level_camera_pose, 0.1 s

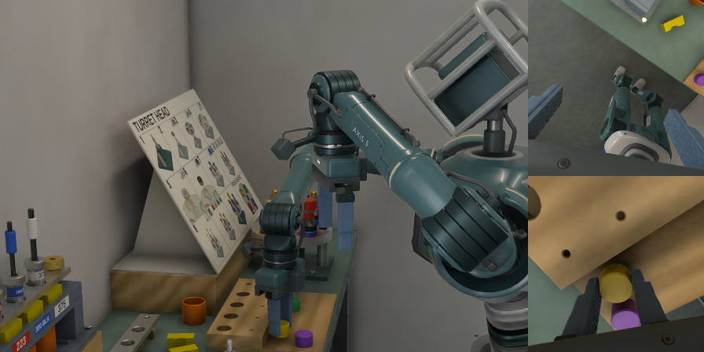R 25 651 1522, 0 100 -1, 51 1 86, 33. L 102 377 1234, 0 100 0, -16 0 99, 110. Base. Camera 1670, 0 23 97, 100 1 0
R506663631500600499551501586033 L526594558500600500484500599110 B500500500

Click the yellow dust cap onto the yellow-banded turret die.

R506654634500600499551501586024
